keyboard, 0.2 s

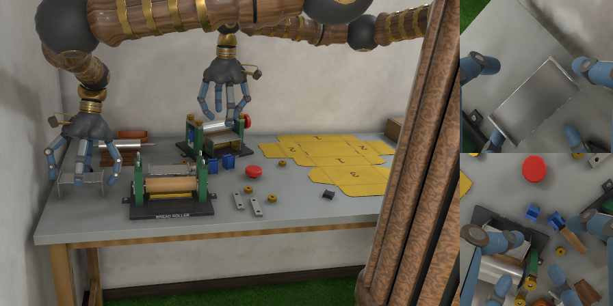R 5 407 1186, 1 100 0, -97 1 -23, 53, tips 0 -36 179, 66 0 179, 0 37 179, -66 0 179. L -376 542 973, -8 93 -36, -97 -15 -17, 132, tips 0 76 179, 76 0 179, 0 -76 179, -75 0 179. Base. Camera 594, 3 41 91, 100 -6 0

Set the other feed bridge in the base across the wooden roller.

R> a3 f11 s5 q10 l2 x5 index -8 0 0 ring 7 0 1 L> x22 thumb 0 -8 0 index -8 0 0 middle 0 8 0 ring 8 0 0
